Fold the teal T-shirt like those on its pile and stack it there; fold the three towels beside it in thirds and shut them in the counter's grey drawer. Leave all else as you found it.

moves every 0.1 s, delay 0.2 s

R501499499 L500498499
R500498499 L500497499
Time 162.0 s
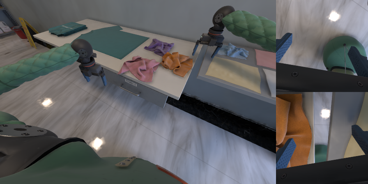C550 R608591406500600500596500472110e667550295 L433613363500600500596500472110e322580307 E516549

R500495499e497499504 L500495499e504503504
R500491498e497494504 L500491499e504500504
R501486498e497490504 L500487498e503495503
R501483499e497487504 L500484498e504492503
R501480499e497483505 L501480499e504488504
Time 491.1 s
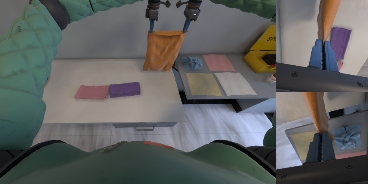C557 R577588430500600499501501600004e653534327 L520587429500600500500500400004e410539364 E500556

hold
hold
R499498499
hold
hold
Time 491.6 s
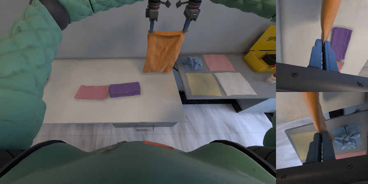C557 R577588430500600499501501600004e653534327 L520587429499600501499501400004e410539364 E500556

hold
hold
hold
hold
hold
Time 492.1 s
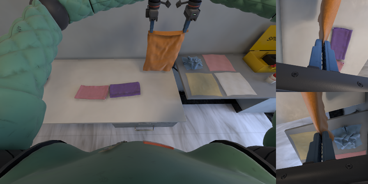C557 R577588430500600499501501600004e653534327 L520587429500600501499501400004e410539364 E500556

hold
hold
hold
hold
hold
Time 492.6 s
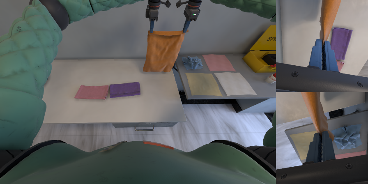C557 R577588430500600499501501600004e653534327 L520587429500600501499501400004e410539364 E500556

hold
hold
hold
hold
hold
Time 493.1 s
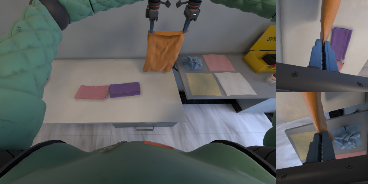C557 R577588430500600499501501600004e653534327 L520587429500600501499501400004e410539364 E500556

hold
hold
hold
hold
hold
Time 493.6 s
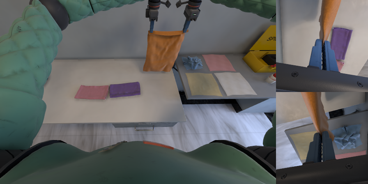C557 R577588430500600499501501600004e653534327 L520587429500600501499501400004e410539364 E500556

hold
hold
hold
hold
hold
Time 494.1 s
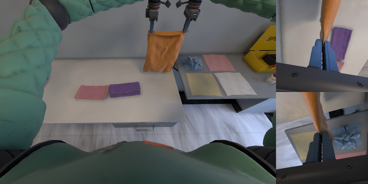C557 R577588430500600499501501600004e653534327 L520587429500600501499501400004e410539364 E500556

hold
hold
hold
R500502496 L498503496
R500506493 L499508494
R501512489 L499513491499500500500
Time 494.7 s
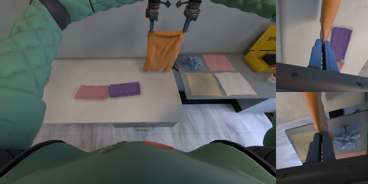C557 R577588430500600499501501600004e653534327 L520587429500600501499501400004e410539364 E500556

R501515486 L499515488
R501519482501500501500e505510496 L499519484
R500521479 L499522481500500499500
R500522475 L498524477e497517500
R499522473 L498523474e497515500
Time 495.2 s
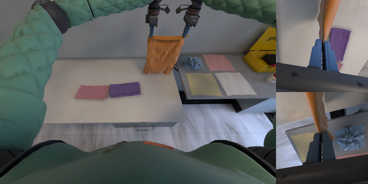C557 R578595424500600500501500600004e656537324 L520594424500600500500500400004e408543364 E500556

R498522472 L498523472e498514500
R499524471 L498524471
R499524471 L499523470
R499522471 L499522470
R499522470 L498522470
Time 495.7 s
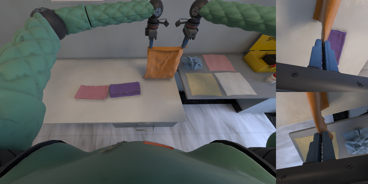C557 R578607412499600501500499600004e663542317 L520607412500600500500500400004e402549363 E500556

R499522471e506510493 L498522470
R499523471498501500500e503509495 L499523470499500500500
R499524471e503510496 L499523471498501500500
R499525470497500500500e503514495 L498527470497501500500
R499522472497500500500e503509496 L499521472497500500500
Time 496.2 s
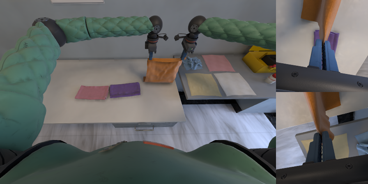C557 R578621398499600500501500600004e668547310 L520620398501600500500500400004e398557362 E500556

R499524471497500500500 L499524471497500500500
R499523471498500500500 L499523472497500500500
R499523471497500499500 L498524471497501500500e503516499
R499524471 L498524471497501500500
R499524471497500500500 L498524471497500500500
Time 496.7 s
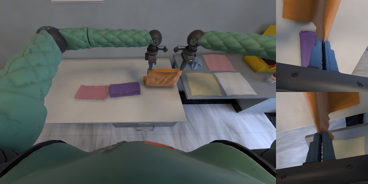C557 R578633383499600496500504600004e672551305 L520632383501600495500495400004e396565361 E500556

R499524471496500500500 L499524470496500500500
R498524471495500500500e500508500 L499524470495500500500
R498523471495500500500 L499524471495500500500
R499523471494501500500 L498524471494500500500
R499523470494501500500 L499523470494500500500e504520496
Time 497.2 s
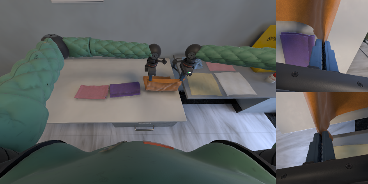C557 R577645369500599490500510599004e674556301 L520645369500599489500489401004e396573360 E500556

R499522472494500500500 L499522473494500500500e505516497
R499521474494500500500 L499521474494501500500e506517497
R499519477495500500500 L499518477495501500500
R499514481496500500500 L499514480496500500500
R499511485496500500500 L499511485497500500500
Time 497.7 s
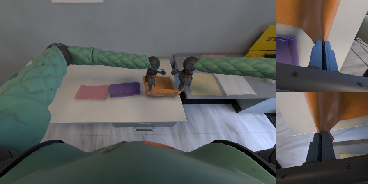C557 R577658355499598480501520598004e675560299 L520658355500598479499479402004e396583358 E500556

R499507489 L498508488497500500500
R499503493 L499504493
hold
hold
R499498499499500499500
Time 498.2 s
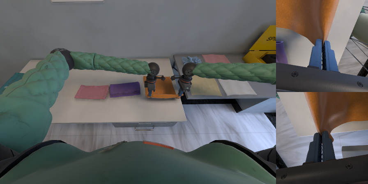C557 R577664349499597475501525597004e675563298 L520664349500597474499474403004e396588356 E500556

hold
hold
hold
hold
R500500501498499500500 L498500501497500500500
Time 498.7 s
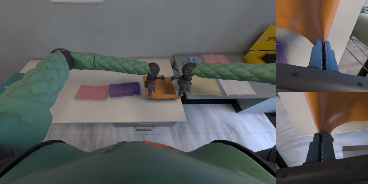C557 R577664349500597474501526597004e675563299 L520664349500597474499474403004e396588356 E500556

R500502505495499500500 L498503504495500500500
R500505509492500500500 L498506509493500500500
R499507511491500500500 L498507512491500500500
R500508514489500500500 L498508515489500500500
R500509517487500499500 L499510517487500500500
R500510520485500499500 L499511520485500500500
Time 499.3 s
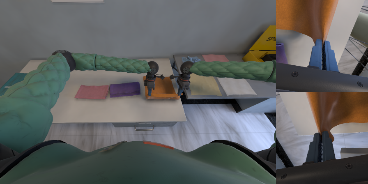C557 R577667352499594465500535594004e672564304 L520666352500594465499465406004e397591356 E500556

R499511521485499500500 L499511521485500501500
R499511522485499500500e470513535 L499511522485500500500
R500511522485500500500 L499511523485500500500
R499511523485500499500 L498512522486500500500
R499513522487500499500 L499513521487500500500e531513501
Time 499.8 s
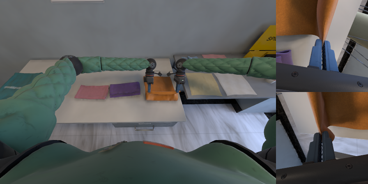C557 R578673362500582443500557582004e661570317 L520672363500582443500443418004e403598354 E500556

R499514522488499499500 L499514522488500500500
R500514520488500500500 L499515521488500501500
R500515519488500500500 L499516519489500501500
R500515517490500500500 L499515517490501500500
R499513514492499499500 L499513513492501500500
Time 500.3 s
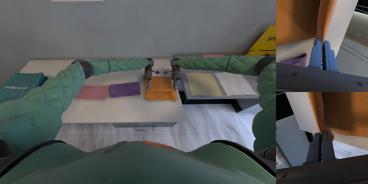C557 R578680374499566425500575566004e647578330 L520680374500566425500425434004e415605354 E500556

R499511510494499499500 L499512510493500500500
R500509507495499499500 L498509508495500500500
R500506505496500500500e477513512 L498507504497500500500
R499503502e482509510 L499503501
R499500500 L499500499499501500500
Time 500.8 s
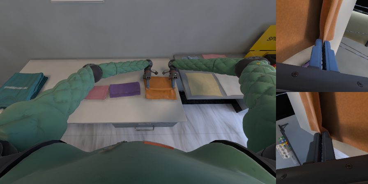C557 R578687381500555416500584555004e635586337 L520687381500554416500416446004e427611352 E500556

L499498499
hold
R500498500500500500527 L498498500501500500527
R500496502501500500500 L498496502
R499493505502500499528 L498494505502500500528
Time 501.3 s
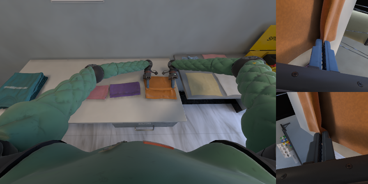C557 R578688382500553415500585553004e633587338 L520688382500553415500415447004e429611352 E500556

R499493511504500499500 L500494511504500500500e516492504
R499495518507499500500 L500495517507500500500e518489506
R499495525509499500500 L500495525509500500500e522488506
R499495530510500500503 L499496530510500500503e523488505
R499496529512500500500 L499496529512500500500
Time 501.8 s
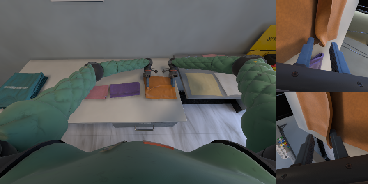C557 R578687387500558418500582558032e633585339 L520687387500558418500418442032e430608354 E500556

R500498526514500500500 L499497527515500500500
R499498521516500500500 L499498522516500500500
R498498519517500500500 L498499519517500500500
R498498519517500500500e499494502 L498498519517500500500
R496499518517500500500e498494503 L498499519517500500500
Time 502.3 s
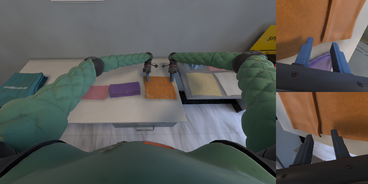C557 R578686401500574433500567574035e632581340 L520686401500574433500433426035e431601357 E500556

R497499517517500499500 L498500518517500500500
R496500517517500499500 L498500518517500500500
R496501515517500500500 L497501515517500500500e498492503
R495501513517500500500 L497501514517500499500e497492503
R496501510517500500500 L497501512517500499500
